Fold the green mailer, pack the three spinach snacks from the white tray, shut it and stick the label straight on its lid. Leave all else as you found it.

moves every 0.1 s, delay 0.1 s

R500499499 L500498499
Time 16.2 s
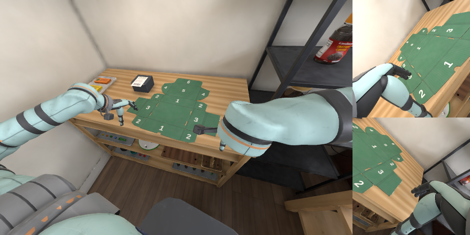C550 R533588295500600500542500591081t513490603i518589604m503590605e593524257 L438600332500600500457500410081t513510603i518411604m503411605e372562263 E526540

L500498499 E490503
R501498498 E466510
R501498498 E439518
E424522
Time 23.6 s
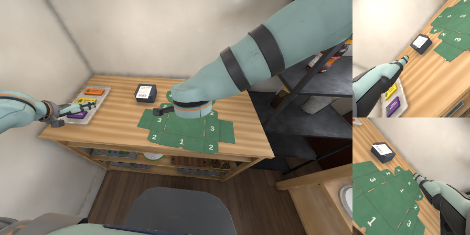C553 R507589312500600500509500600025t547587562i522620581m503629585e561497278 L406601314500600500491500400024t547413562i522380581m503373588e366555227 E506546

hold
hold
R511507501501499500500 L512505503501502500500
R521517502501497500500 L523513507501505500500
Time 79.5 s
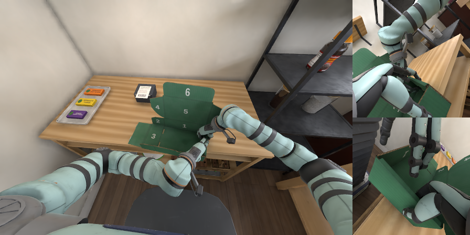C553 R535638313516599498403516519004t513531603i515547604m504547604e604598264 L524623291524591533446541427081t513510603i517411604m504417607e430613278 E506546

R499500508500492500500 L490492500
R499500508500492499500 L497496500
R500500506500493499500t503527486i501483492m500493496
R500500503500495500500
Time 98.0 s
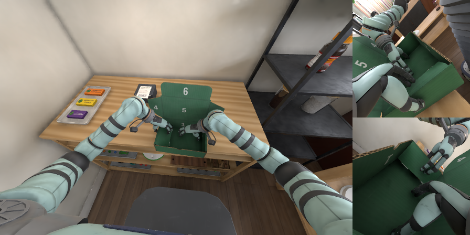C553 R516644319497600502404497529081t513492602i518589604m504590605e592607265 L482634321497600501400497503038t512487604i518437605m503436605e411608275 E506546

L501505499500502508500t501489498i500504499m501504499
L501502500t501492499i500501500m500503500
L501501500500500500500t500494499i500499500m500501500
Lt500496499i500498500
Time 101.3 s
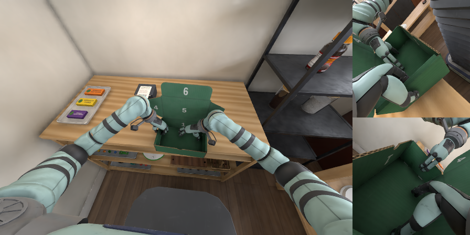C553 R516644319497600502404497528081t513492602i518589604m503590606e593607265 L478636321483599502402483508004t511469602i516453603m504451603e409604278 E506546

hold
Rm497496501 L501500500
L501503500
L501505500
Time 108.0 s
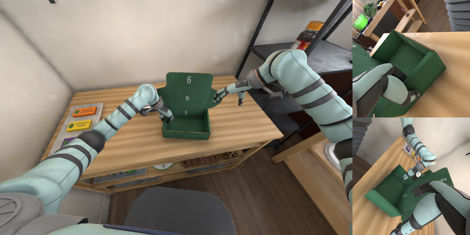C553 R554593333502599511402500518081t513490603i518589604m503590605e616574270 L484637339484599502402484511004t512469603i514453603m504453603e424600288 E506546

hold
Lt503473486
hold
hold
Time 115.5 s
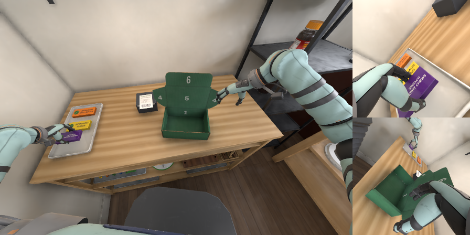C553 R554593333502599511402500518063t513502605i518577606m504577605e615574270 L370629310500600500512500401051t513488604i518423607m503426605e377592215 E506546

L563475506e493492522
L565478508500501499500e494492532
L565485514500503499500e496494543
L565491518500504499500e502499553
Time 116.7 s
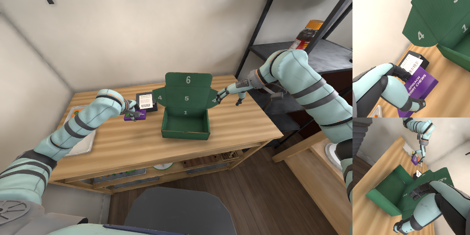C553 R554593332502599511402500518063t513502605i518577606m504577605e615574270 L454615334499600500497500400051t513488604i518423607m503426605e395596272 E506546

L570498502500502499500
L569498499
L569498497
L567500497
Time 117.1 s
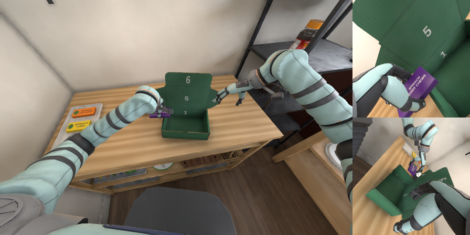C553 R554593332502599511402500518063t513502605i518577606m504577605e615574270 L484614336500600499494499400051t513488604i518423607m503426605e418599286 E506546

L557511498
L544523498
L524534499
L507540500
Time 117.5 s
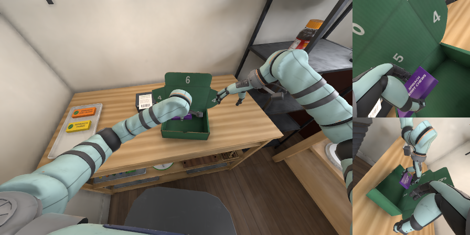C553 R554593332502599511402500518063t513502605i518577606m504577605e614574270 L508620336499600499494499400051t513488604i518423607m503426605e439600291 E506546

L500541500
L498538500e495505495
L499528500e496502498
L499517499
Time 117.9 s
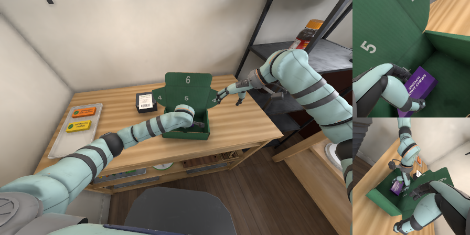C553 R554593332502599511402500518063t513502605i518577606m504577605e615574270 L511638337500600500493500400051t513488604i518423607m503426605e439603288 E506546

L499507499
hold
hold
R499498499
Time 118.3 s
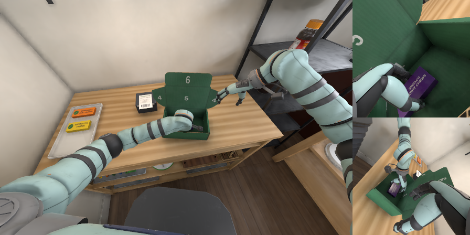C553 R554593332502599511402500518063t513502605i518577606m504577605e614574270 L511643337500600500493500400051t513488604i518423607m503426605e438604287 E506546

hold
R498498499 L498498499
hold
R498498499
Lt498492499m501508499
hold
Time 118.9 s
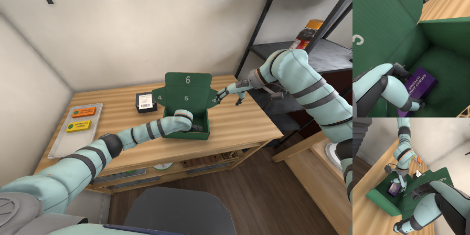C553 R553593332502599511402500518063t513502605i518577606m504577605e614574270 L510643337500600500493500400051t513488604i518423607m503426605e438604287 E506546

L499498499
Lt500496500m500504500
L499499499t501500500m499500500
L499500499t501501500i500499500m500499500
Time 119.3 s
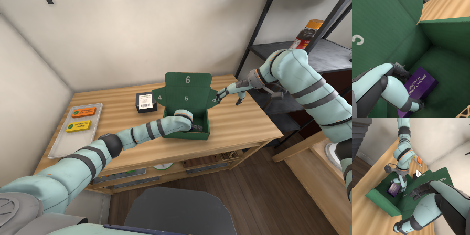C553 R553593332502599511402500518063t513502605i518577606m504577605e614574270 L510643337500600500493500400051t512488604i518423607m504426605e438604287 E506546

Lt500501500i500498500m500498500
Lt500502500i500497500m500498500
Lt500503500i500497499m500497500
L499492499t500513500i500495499m500492500
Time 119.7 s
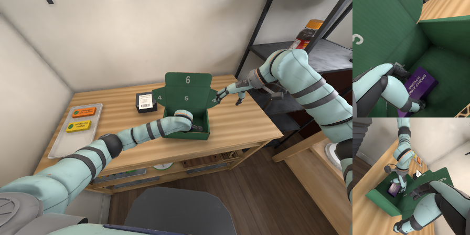C553 R553593332502599511402500518063t513502605i518577606m504577605e614574270 L510643337500600500493500400056t513490604i518420607m503424605e438604287 E506546

L499479499t500519499i500493498m500488500
L499468499i500492498m500490500
L499461498i500494498
L497457498t500503499e504490509
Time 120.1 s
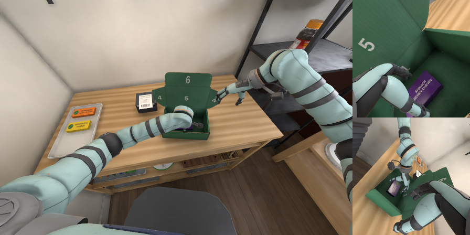C553 R553593332502599511402500518063t513502605i518577606m504577605e614574270 L510635336500600500493500400081t512507604i518414605m503412605e438603288 E506546

L494456498e502488509
L479464499t500501500e489493505
L457479499e467499497
L441491499
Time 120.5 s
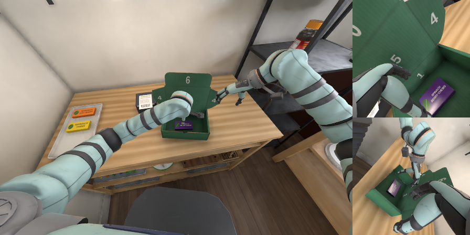C553 R553593332501599511402500518063t513502605i518577606m504577605e614574270 L506618336500600500493500400081t512510603i518411604m503411605e437600291 E506546

L435495499
L434498499
L435498500
L436498500
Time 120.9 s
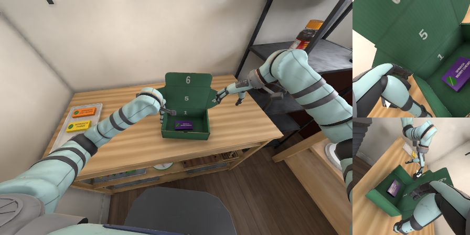C553 R554593332502599511402500518063t513502605i518577606m504577605e615574270 L479615336501600500493500400081t512511603i518411604m503411605e414600284 E506546

L436499500500499501500
L435499500
L436499499500498500500
L437500499500498500500
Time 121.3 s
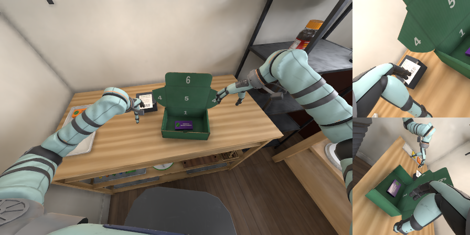C553 R554593332502599511402500518063t513502605i518577606m504577605e614574270 L455615336500600500494500400081t512511603i518411604m503411605e392595270 E506546

L436500500500498501500e471486465
L436500500500498501500e477487467
L437500500500498501500e481487469
L437500500500498501500e485488473
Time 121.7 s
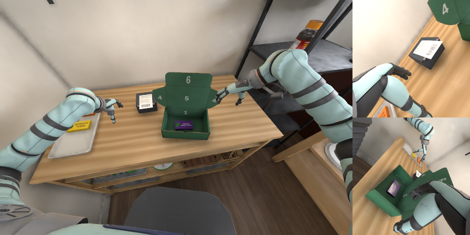C553 R554593332502599511402500518063t513502605i518577606m504577605e615574270 L423616336500600500497500400081t512511603i518411604m503411605e379588254 E506546

L437500500500498501500e489490477
L437502500500498500500e492494481
L438504500e495497486
L439510499500499501500e499502491
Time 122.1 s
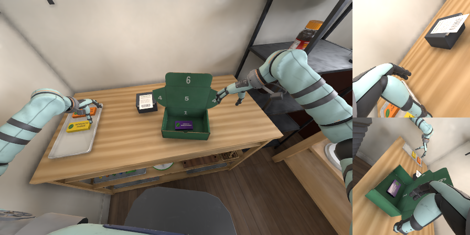C553 R554593333502599511402500518063t513502605i518577606m504577605e615574270 L394617336501600500499500400081t512511603i518411604m503411605e373583243 E506546

L440515499
L448516499
L461514499
L477508500
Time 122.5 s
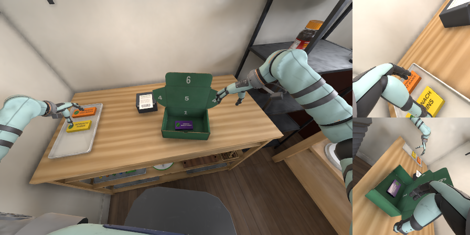C553 R554593333502599511402500518063t513502605i518577606m504577605e615574270 L368623336501600500500500400081t512511603i518411604m503411605e373584240 E506546

L492502500
hold
hold
hold
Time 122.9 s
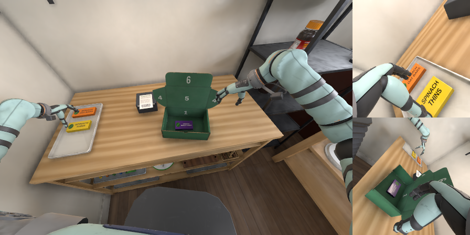C553 R554593333502599511402500518063t513502605i518577606m504577605e615574270 L362625336500600500500500400081t512511603i518411604m503411605e374585241 E506546

hold
hold
R502499499 L502499499
hold
L502498499
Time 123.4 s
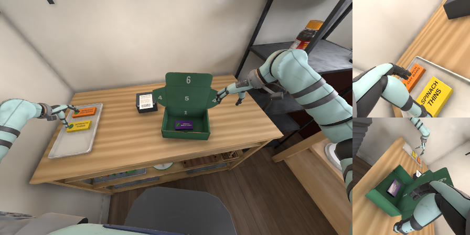C553 R554593333502599511402500518063t513502605i518577606m504577605e615574270 L362625336500600500500500400081t512511603i518411604m503411605e374585241 E506546

hold
hold
L498509498500491500500t500498501i500506501m500502500
L497521497500483500500t500495501i500508501m500505500
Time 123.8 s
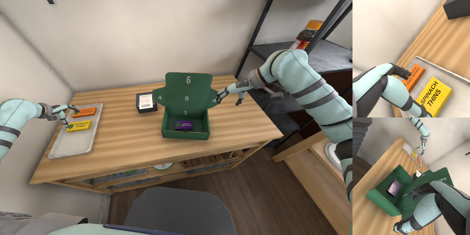C553 R554593333502599511402500518063t513502605i518577606m504577605e615574270 L362626336500600500502500400081t512511603i518411604m503411605e374585241 E506546

L498526497500485500500i500507501
L499525498501491501500t500495501i500505500m500505500
L500523499i500505500m500505500
L501519499500499500500t500497500i500504500m500505500
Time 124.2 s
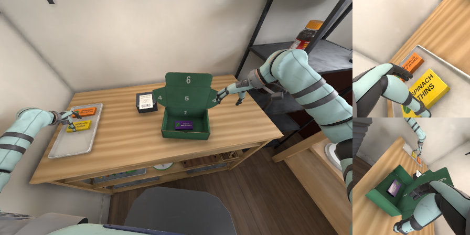C553 R554593333502599511402500518063t513502605i518577606m504577605e615574270 L361638336500600500521500402074t512505604i518421605m503417605e376590240 E506546

L501510499t500497500i500505500m500505500
Li500505500m500505500
Lt500498499i500504500m500505500
Lt500497500i500505500m500505500
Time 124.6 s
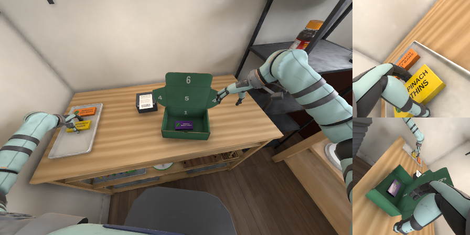C553 R554593333502599511402500518063t513502605i518577606m504577605e615574270 L361642336500600500521500402064t513502605i518427605m503423605e378593240 E506546

Lt500496500i500505500m500505500
Lt500495500i500505500m500505500
Li501500500m500505500
Lt500501500i500499500m500505500
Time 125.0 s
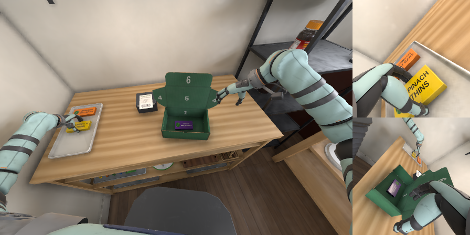C553 R554593333502599511402500518063t513502605i518577606m504577605e615574270 L361642336500600500521500402056t513498604i518431605m503429605e378593240 E506546

Lt500499500i500501500m500501500
Lt500494501i500503500
L501496499t500489500i500506499m500501499
L501484499t500487500i500507499m500503499
L502471499m500504499
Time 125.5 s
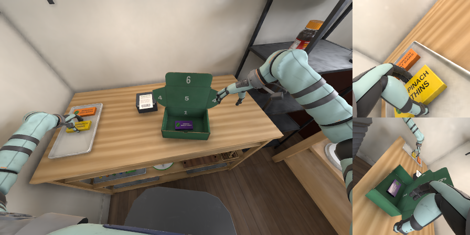C553 R554593333502599511402500518063t513502605i518577606m504577605e615574270 L361642336500600500521500402055t513497605i518431605m503430605e377593240 E506546

L511462501i499508500m500505500e493487501
L523458504e494487504
L541464507t501489500e497490509
L556471510e501494516
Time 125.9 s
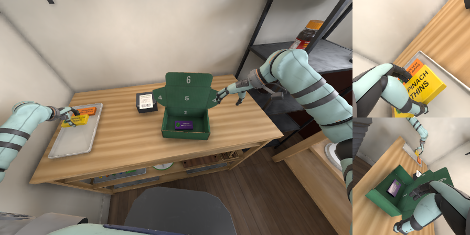C553 R554593333502599511402500518063t513502605i518577606m504577605e615574270 L366627337500600500521500402053t512497605i517431605m503430605e374587240 E506546

L561475511e504497522
L562477510500501500500e506499526
L564483504500504499500e508502525
L566491498500506499500e511506522
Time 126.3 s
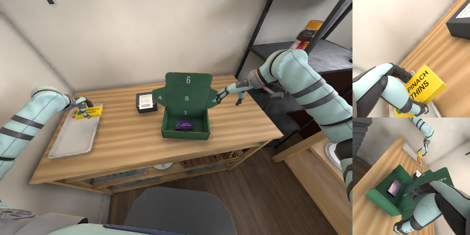C553 R554593333502599511402500518063t513502605i518577606m504577605e615574270 L391616342499600500521500402053t513497605i517431606m503430606e375585248 E506546

L567495494500507499500e514509523
L567497493500508499500e517511525
L568499492500509499500e521513527
L568498492500509499500e525514529
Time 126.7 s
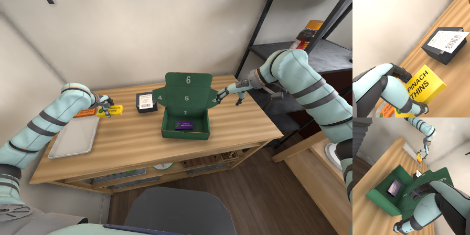C553 R554593332502599511402500518063t513502605i518577606m504577605e615574270 L420614340499600500511500401053t513497605i517431606m503430606e381589258 E506546

L567499492500508499500e529514531
L566499493500508500500e534513532
L566498493500507500500e539513532
L566498494499505499500
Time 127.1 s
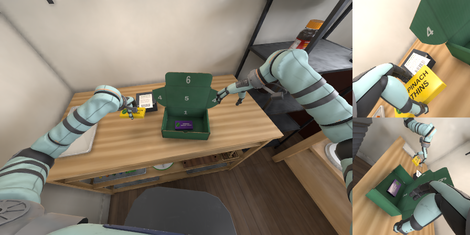C553 R554593332502599511402500518063t513502605i518577606m504577605e615574270 L446615338500600500500500400053t513497605i517431606m503430606e393595272 E506546

L566498496499503499500t499489500i500507499m500504499
L566498497
L566498497
L565498497
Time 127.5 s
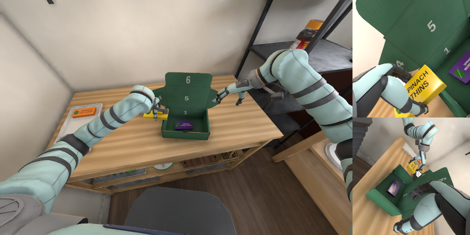C553 R554593332502599511402500518063t513502605i518577606m504577605e615574270 L479615336499600499494499400053t512497605i517431605m503430605e414598285 E506546

L563503497
L556510498
L535524499
L513537500
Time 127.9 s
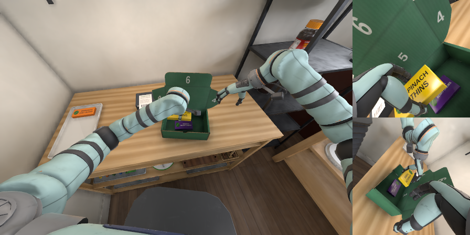C553 R554593332502599511402500518063t513502605i518577606m504577605e614574270 L507617336499600499494499400053t512497605i517431605m503430605e438598292 E506546

L501540501
L497537501
L497527500
L498516499
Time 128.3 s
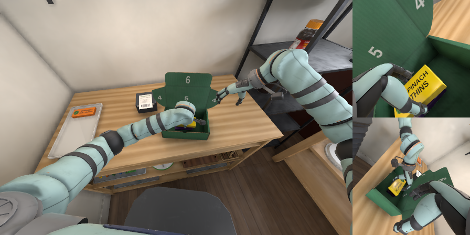C553 R554593332502599511402500518063t513502605i518577606m504577605e614574270 L511634337499600499494499400053t512497605i518431605m503430605e440602289 E506546

L498507499
hold
hold
L499498499
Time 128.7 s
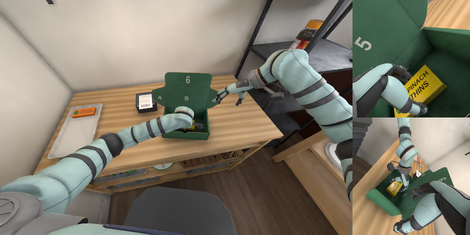C553 R554593332502599511402500518063t513502605i518577606m504577605e614574270 L510638337500600500494500400053t512497605i518431605m503430605e439604288 E506546

hold
hold
R498498499 L498498499
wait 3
L499499499t501494500i500504500m500502500
